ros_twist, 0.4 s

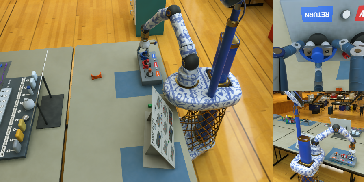R 300 -436 879, 3 0 -100, 53 85 1, 65, tips 0 -46 147, 40 20 147, -26 15 149. Base. Camera 533 1178 2166, -7 -68 -73, -99 12 -1

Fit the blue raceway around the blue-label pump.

twist: {linear: {x: 0.000, y: 0.000, z: 0.000}, angular: {x: 0.00, y: 0.00, z: 0.00}}
gripper: {position: 0.075}
thumb: {thumb_x: 0.000, thumb_y: 0.000, thumb_z: 0.000}
index: {index_x: 0.000, index_y: 0.000, index_z: 0.000}
middle: {middle_x: -0.069, middle_y: 0.040, middle_z: 0.008}
cmd_vel: {linear: {x: 0.000, y: 0.000}, angular: {z: 0.000}}
